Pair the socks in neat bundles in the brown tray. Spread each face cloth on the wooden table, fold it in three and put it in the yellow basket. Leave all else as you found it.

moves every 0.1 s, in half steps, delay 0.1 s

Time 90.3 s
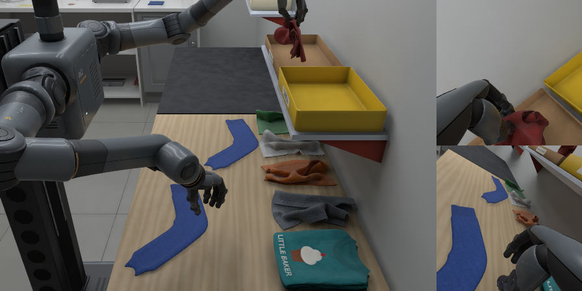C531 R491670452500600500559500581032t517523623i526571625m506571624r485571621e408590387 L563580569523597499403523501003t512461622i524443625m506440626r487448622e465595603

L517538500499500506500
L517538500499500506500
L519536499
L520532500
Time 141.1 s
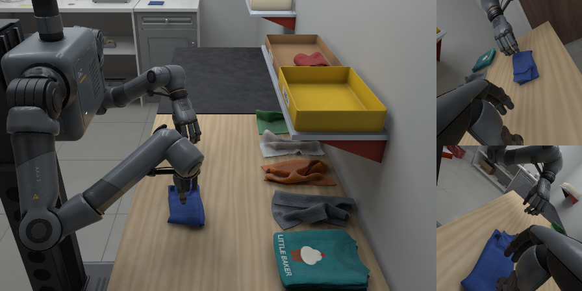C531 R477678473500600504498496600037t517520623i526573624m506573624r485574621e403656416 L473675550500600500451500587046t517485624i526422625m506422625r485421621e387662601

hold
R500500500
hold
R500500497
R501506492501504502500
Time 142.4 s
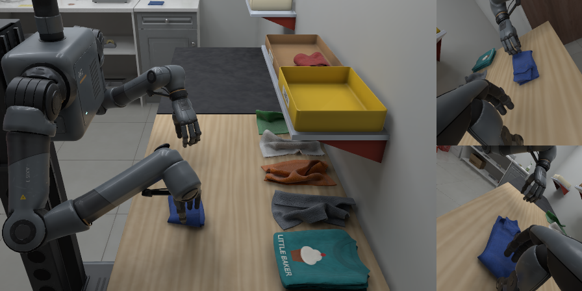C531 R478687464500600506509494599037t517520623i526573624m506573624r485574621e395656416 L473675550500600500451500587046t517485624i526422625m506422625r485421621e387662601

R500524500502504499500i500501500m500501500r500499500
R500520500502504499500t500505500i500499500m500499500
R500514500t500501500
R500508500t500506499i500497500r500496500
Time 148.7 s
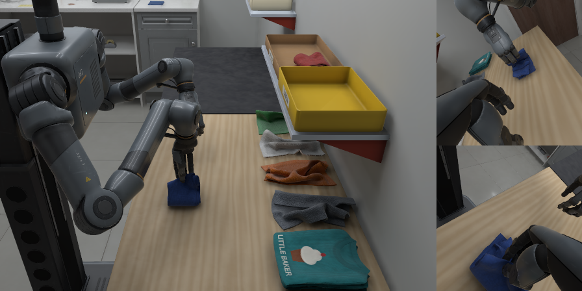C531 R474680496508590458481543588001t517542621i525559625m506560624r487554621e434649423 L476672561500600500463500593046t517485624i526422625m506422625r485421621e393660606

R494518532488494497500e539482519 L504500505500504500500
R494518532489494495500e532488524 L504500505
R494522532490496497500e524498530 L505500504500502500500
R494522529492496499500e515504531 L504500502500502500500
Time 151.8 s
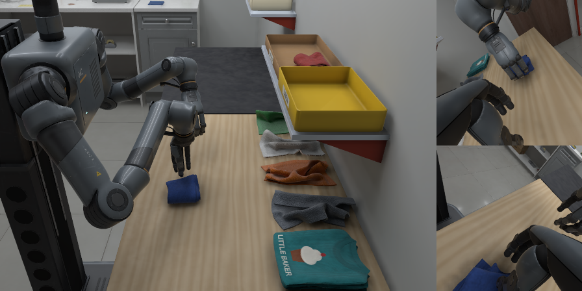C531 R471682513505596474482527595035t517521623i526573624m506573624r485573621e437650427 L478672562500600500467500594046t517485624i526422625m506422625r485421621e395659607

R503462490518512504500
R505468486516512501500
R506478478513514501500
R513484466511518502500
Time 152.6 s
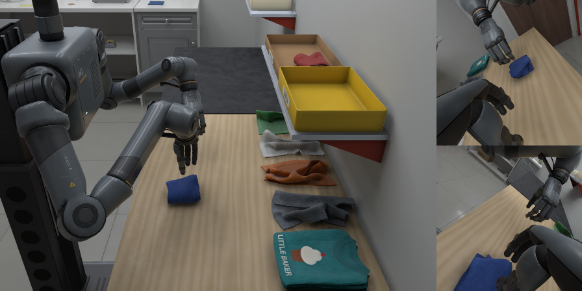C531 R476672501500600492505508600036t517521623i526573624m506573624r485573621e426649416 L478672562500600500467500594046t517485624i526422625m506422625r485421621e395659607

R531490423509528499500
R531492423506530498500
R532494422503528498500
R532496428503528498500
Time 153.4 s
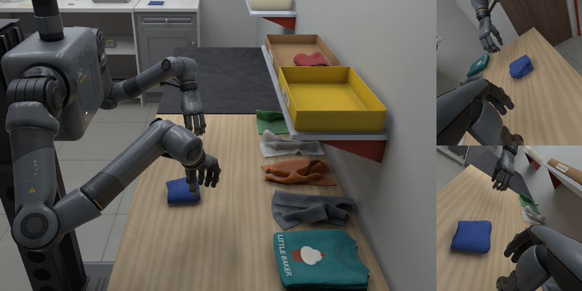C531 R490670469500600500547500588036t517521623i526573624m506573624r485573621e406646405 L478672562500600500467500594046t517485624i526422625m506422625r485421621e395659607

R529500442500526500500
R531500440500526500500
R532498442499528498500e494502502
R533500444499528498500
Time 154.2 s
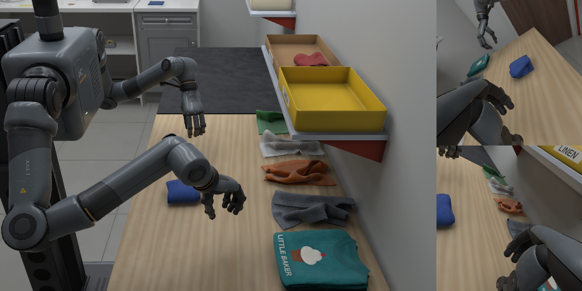C531 R504670444500600500578500563036t517521623i526573624m506573624r485573621e404645405 L478672562500600500467500594046t517485624i526422625m506422625r485421621e395659607

R519498469499516498500
R511500485
R504500495500502500500
hold
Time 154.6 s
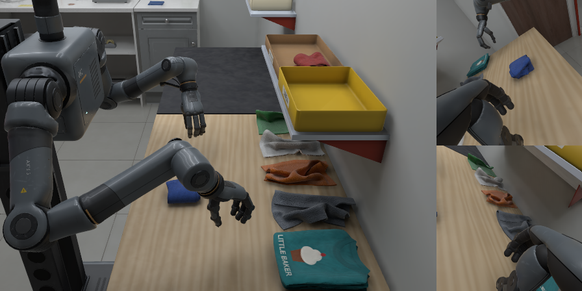C531 R506670439500600500582500557037t517520623i526574624m506574624r485574621e405645404 L478672562500600500467500594046t517485624i526422625m506422625r485421621e395659607

hold
L500498483501502502500
L499498461504504502500
L498500440506508501500
R500500500 L499500427508510501500e540508483
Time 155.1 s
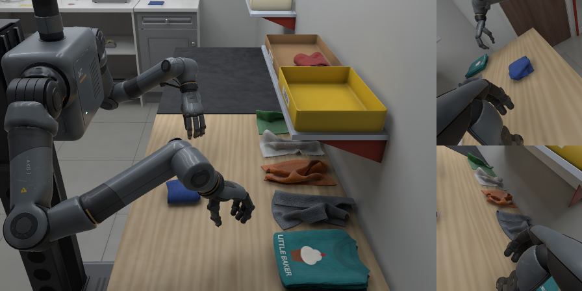C531 R506670439500600500582500557037t517520623i526574624m506574624r485574621e405645404 L478672557499600502469498595046t517485624i526422625m506422625r485421621e399660606

L497500421508510501500
L497500421508510501500
L496500424508510501500
L496500426507508503500
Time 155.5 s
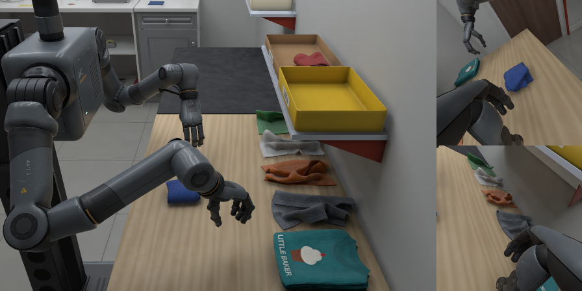C531 R506670439500600500582500557037t517520623i526574624m506574624r485574621e405645404 L477673542498600508476492597046t517485624i526422625m506422625r485421621e407661603

L497502428507508503500
L497502431508508501500
L495502432507508500500e543504461
L496502434506508501500e539504459
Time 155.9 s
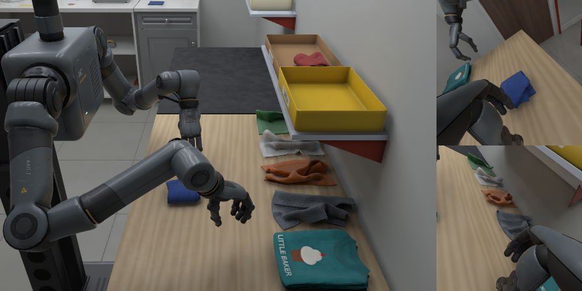C531 R506670439500600500582500557037t517520623i526574624m506574624r485574621e405645404 L477673525497599515483484597046t517485624i526422625m506422625r485421621e420661595

L496502436506508501500e539500459
L497502438507506500500t500502500i500498500m500498500r500498500
L497504438507506500500
L496506436508506501500
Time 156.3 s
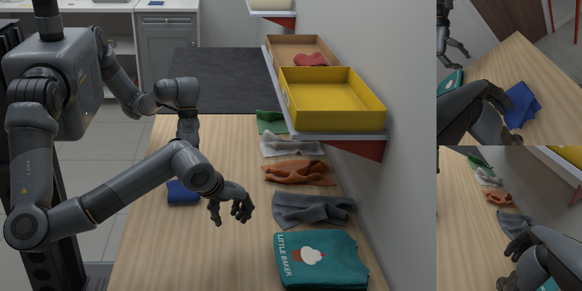C531 R506670439500600500582500557037t517520623i526574624m506574624r485574621e405645404 L476674512498598521488479597048t516485624i526421625m506421625r484420621e429661586

L495508435508506501500
L495512435507506500500
L497516441507506500500e534484465
L497518448506506501500e539476479
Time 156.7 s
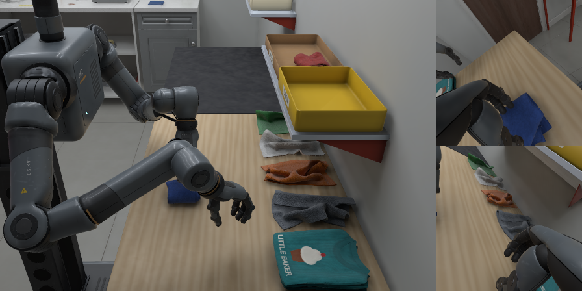C531 R506670439500600500582500557037t517520623i526574624m506574624r485574621e405645404 L475676498498596527492472596050t516486624i527420625m506420625r484420621e437658577

L496518461503504500500e537476493
L497518475503502500500e531480502
L498520487e515488504
L499520496
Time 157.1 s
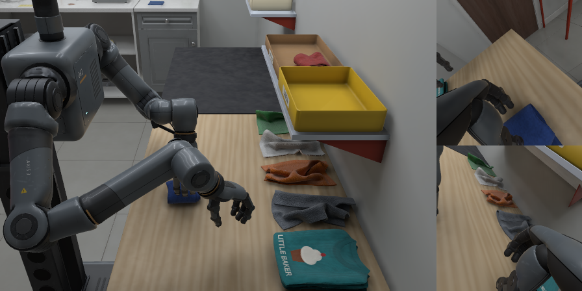C531 R506670439500600500582500557037t517520623i526574624m506574624r485574621e405645404 L475680490498595531495469595050t516486624i527420625m506420625r484420621e443654576

L500522500
L500526500
L499528498
L500528497t500501500i500499500m500499500r500499500
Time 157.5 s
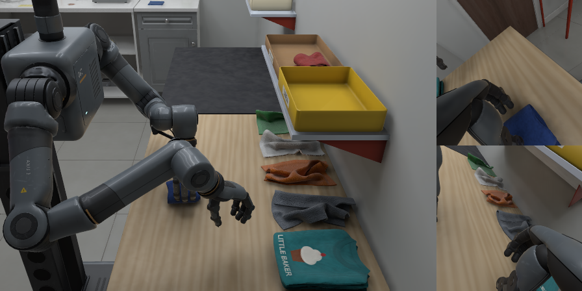C531 R506670439500600500582500557037t517520623i526574624m506574624r485574621e405645404 L475684490498595531495469595050t516486624i527420625m506420625r484420621e442654576

L500522500
L500518500
hold
hold
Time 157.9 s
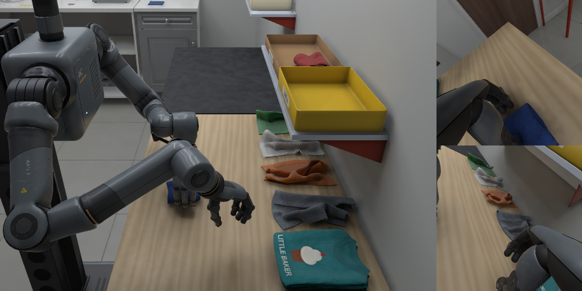C531 R506670439500600500582500557037t517520623i526574624m506574624r485574621e405645404 L475690490498595531495469595051t516487624i527419625m506419625r484419621e441655577

hold
L498500501
L500504503
L500506503
L500506503
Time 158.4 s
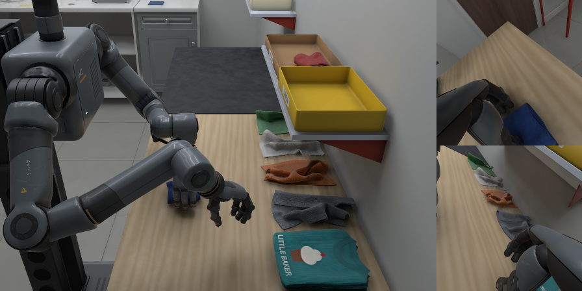C531 R506670439500600500582500557037t517520623i526574624m506574624r485574621e405645404 L475690490498595531495469595052t516487624i527419625m506419625r484419621e440655577

L501506502t501501500
L501506502
L498504501
L500504503
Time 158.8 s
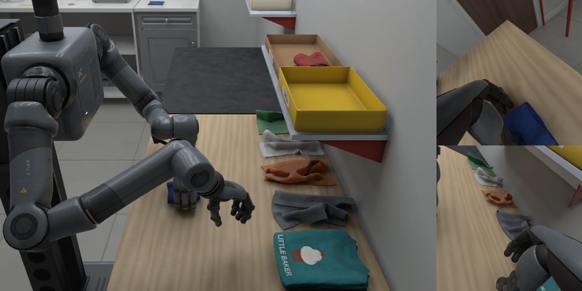C531 R506670439500600500582500557037t517520623i526574624m506574624r485574621e405645404 L475691490498595531495469595052t517487624i527420625m506419625r484419621e440655577

L500506503
hold
Li500500499m500501500r500503500
Lt500494500i500503500m500502500r501507500
L499506506t500486499i499508499m500505499
Lt502474495i499515498m500508498
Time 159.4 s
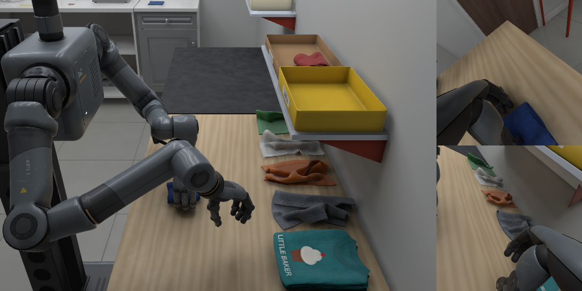C531 R506670439500600500582500557037t517520623i526574624m506574624r485574621e405645404 L475691490498595530495470595048t517485624i526421625m506420625r485423621e440656578

L499504506t502473493i499515497m500509498r500504500
L501502504t502478494i499513498m500509499r500505500
L500504503t501490498i500506500r501507500
L500506503t500499501i500503501r501507500
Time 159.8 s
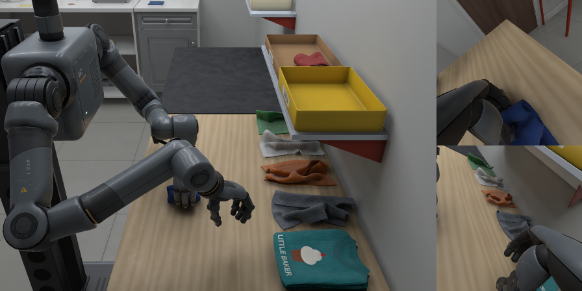C531 R506670440500600500582500557037t517520623i526574624m506574624r485574621e405645404 L475692491498595531495469595016t518464620i525435622m506429623r485428621e440656578

L499506506t500501501i500502500
Lt500503502i500499500m500500501r500502500
L500506507t500506502i500498500m500500501r500499500
Lt499509502i500497501m500500501r500498500
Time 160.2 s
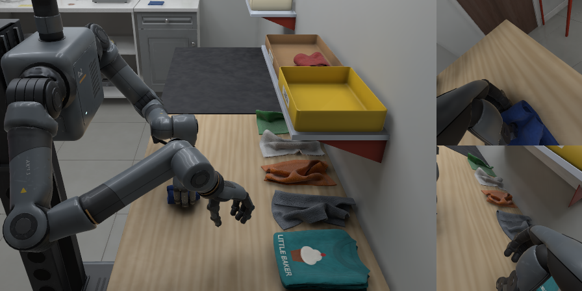C531 R506670439500600500582500557037t517520623i526574624m506574624r485574621e405645404 L475692492498595531495469595017t517466621i525434624m506432624r486434621e440656579

L500506507t499505502i500500501m500502501r500500499
L500506507t500498500i500502500m500501500r500504500
Lt502483496i499509498m500504499
L500506507t503471489i499516495m500508497r500504500
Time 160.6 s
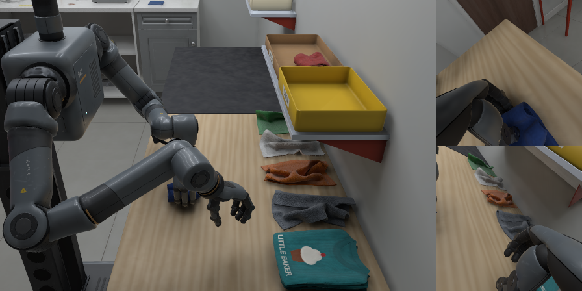C531 R506670439500600500582500557037t517520623i526574624m506574624r485574621e405645404 L475692492498595531495469595020t517470623i525434624m506433624r486435621e439656579

Lt504466485i499519493m500510496
L498508504m500509497r500503500
L500508503t505471486i499517494
L500506503m500509497r500503500
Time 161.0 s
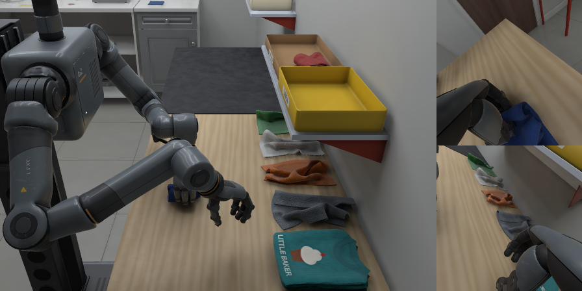C531 R506670440500600500582500557037t517520623i526574624m506574624r485574621e405645404 L475692493498595531495469595008t516462621i525439623m506437623r486437621e439656580

L501506504t505470485i499518493m500510497r500503500
Li498519493
L499506506t505470485r500503500
Li498520492m500510496
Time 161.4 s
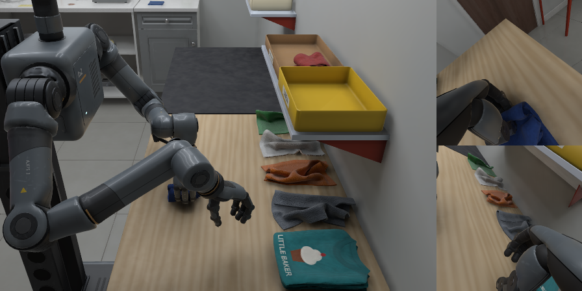C531 R506670439500600500582500557037t517520623i526574624m506574624r485574621e405645404 L475692494498595531495469595007t517462621i525438624m506437624r486440622e439656580

L499508506t505469484m500511496r500503499
hold
L501506504
Li498521492
Lm500511496
hold
Lt505468484i498521491r500502500
hold
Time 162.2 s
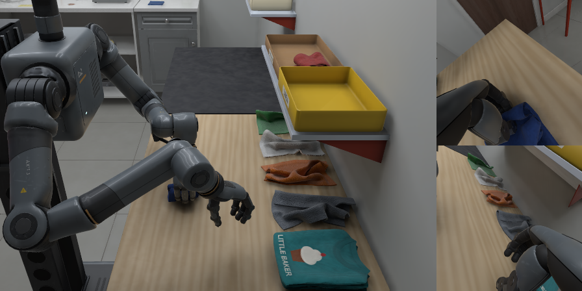C531 R506670439500600500582500557037t517520623i526574624m506574624r485574621e405645404 L475691494498595530495470595007t517461622i525439625m506438624r486442622e439656581

hold
Lm500512495r500503499
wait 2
L501486509496498501500
L502468516490496500500
L503450528487494499500t505467483i498522491
L506432535486490498500
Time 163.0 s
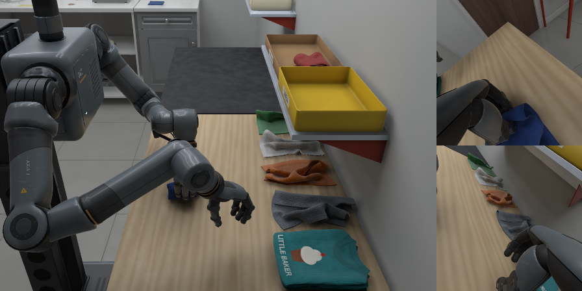C531 R506670439500600500582500557037t517520623i526574624m506574624r485574621e405645404 L475688495498596527493473596006t516461622i525439624m506439624r487443621e438656583

L511426542486486498500
L513428545489482498500r500502500
L515430548490480500500
L518432551492480499500
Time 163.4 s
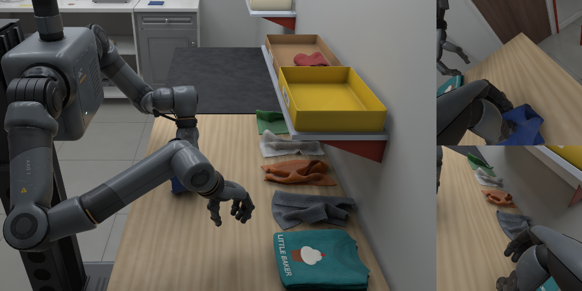C531 R506670440500600500582500557037t517520623i526574624m506574624r485574621e405645404 L477672505497599516481484597006t516461622i525439625m506438624r487443622e435655592

L520434555494478499500
L520436558494478499500
L521436556493478497500e493496515
L520438555493478497500
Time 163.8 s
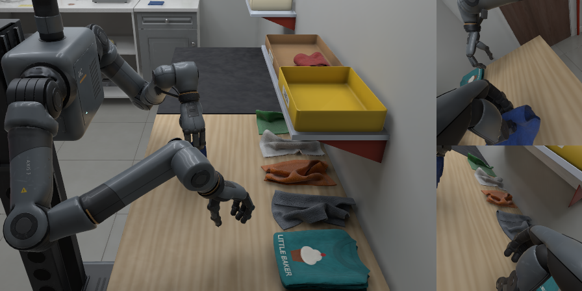C531 R506670439500600500582500557037t517520623i526574624m506574624r485574621e405645404 L480659515496599510468489594006t515461622i525439625m506438624r487443622e433654596

L520438555496478498500
L520440555496480498500m500512495
L521440556496482498500
L521440559496480498500e510472537
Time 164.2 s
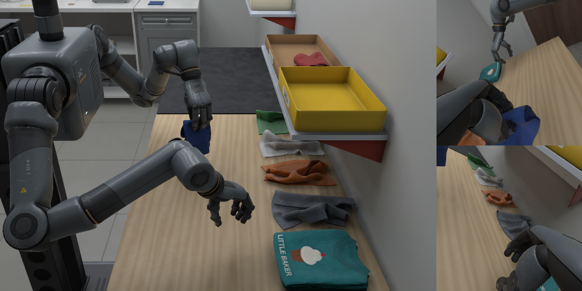C531 R506670439500600500582500557037t517520623i526574624m506574624r485574621e405645404 L485644528497600505451495587006t515461622i525439625m506438624r487443622e433653600

L521440559495480496500m500513495r500503499e512462551
L523442560495480496500e510454557
L523442560496480498500e505448561
L523442560498480497500t507467483e504452549
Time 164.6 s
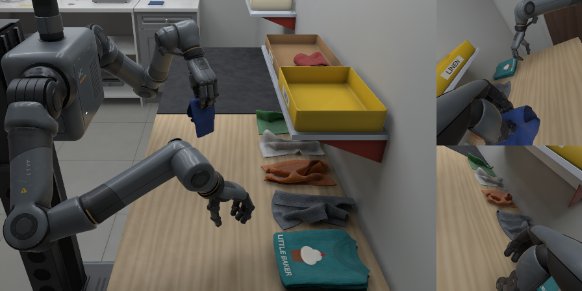C531 R506670440500600500582500557037t517520623i526574624m506574624r485574621e405645404 L490631541499600501439499579006t514461622i525439625m506438625r487443622e435643612

L523442560496480495500e501460539
L525444558496480495500e498458541
L526444560498480497500i498522490e500458534
L526444560498480497500e499458533
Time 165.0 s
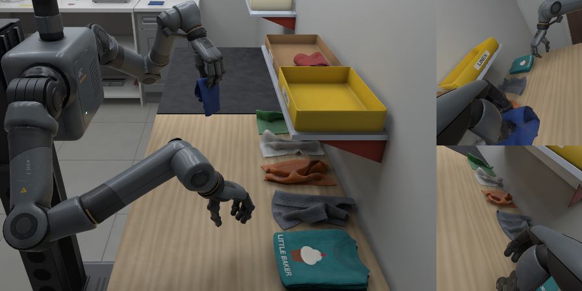C531 R506670439500600500582500557037t517520623i526574624m506574624r485574621e405645404 L495619553503600498428503569006t514461622i525439625m506438625r487443622e435634620

L528444559496478495500e494452536
L528444559496478495500e497458530
L528442559496478495500
L528440559496478495500e499456523
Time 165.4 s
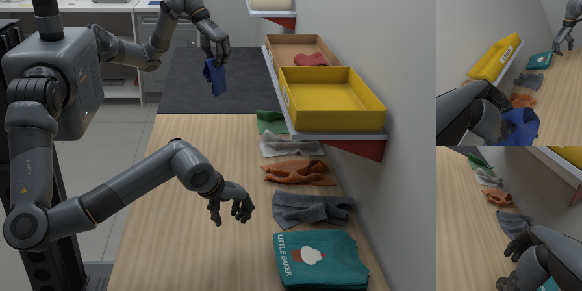C531 R506670440500600500582500557037t517520623i526574624m506574624r485574621e405645404 L501606566506600496418507557005t514461622i525440624m506438625r487443622e435625626

L528438559498476494500e491442531
L529436560498476494500
L531436559498476494500
L532440558498478494500
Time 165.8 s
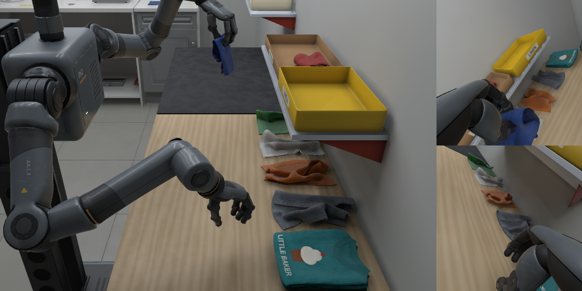C531 R506670440500600500582500557037t517520623i526574624m506574624r485574621e405645404 L507593579511599495410512542005t513461622i525440624m506438625r487443622e435614630

L534444557498478494500
L538446556498476494500
L540454552500478493500
L542462548500480493500
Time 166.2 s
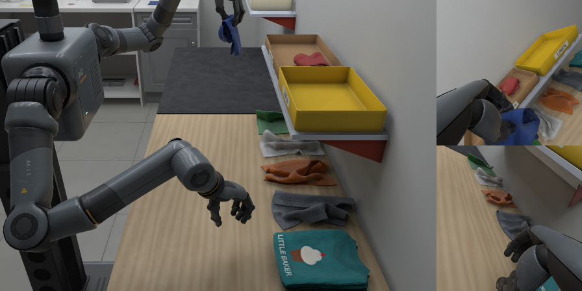C531 R507670439500600500582500557037t517520623i526574624m506574624r485574621e405645404 L514582590515599495405515528005t513460622i525440624m506438625r487443622e437608631

L548470542500482493500
L554476537500484493500
L565480535501486494500i498521491
L574482533499486496500
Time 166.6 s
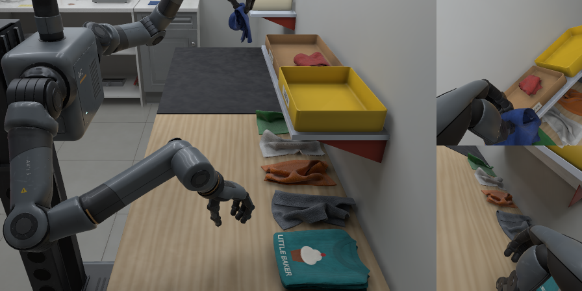C531 R506670440500600500582500557037t517520623i526574624m506574624r485574621e405645404 L526575600520598497403520514005t512460622i525440624m506438625r487443622e441601629

L581486530499486496500m500514494
L582490524501488494500
L570494518501490494500
L553498511i498521491
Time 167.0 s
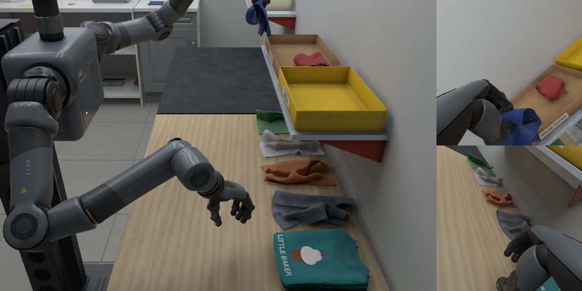C531 R506670440500600500582500557037t517520623i526574624m506574624r485574621e405645404 L541572606522598498403522506005t512461622i525441624m506438625r487443622e448596624

L528498504
L507500500500498497500r500504499
Lt510466482r501508497
hold
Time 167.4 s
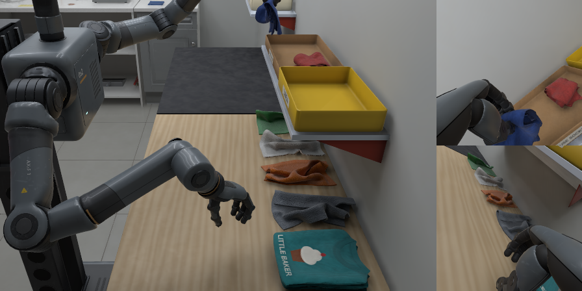C531 R506670439500600500582500557037t517520623i526574624m506574624r485574621e405645404 L548572608524597499403524503005t512461622i525441625m506438625r487443622e451595621

hold
Lr501507497
hold
hold
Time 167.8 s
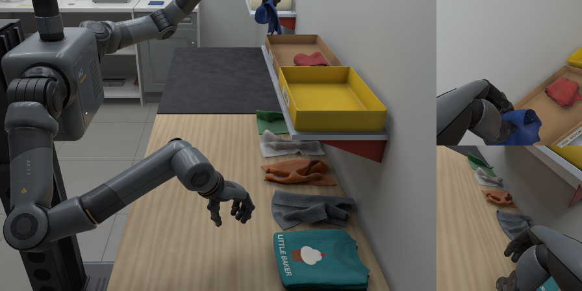C531 R507670439500600500582500557037t517520623i526574624m506574624r485574621e405645404 L548572608524597499403524503005t512461622i525441625m506438625r487446621e451595621

hold
hold
Li498522490
hold
hold
hold
hold
hold
Lm500514494
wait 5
L512502499
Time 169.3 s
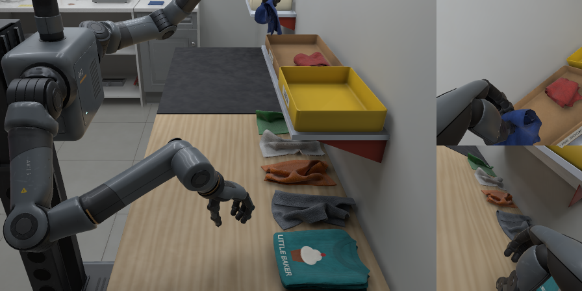C531 R506670439500600500582500557037t517520623i526574624m506574624r485574621e405645404 L548572608524597499403524503005t512461622i525441625m506438625r487446621e451595621

L524506500
L538512497501498502500
L545518497
L543522498
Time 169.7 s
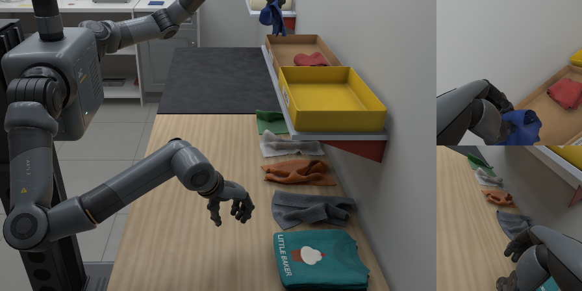C531 R506670439500600500582500557037t517520623i526574624m506574624r485574621e405645404 L556574608523597500403523502005t512461622i525441625m506438625r487446621e455593618

L539524499500498500500
L532526499
L526528498501500502500
L522534499
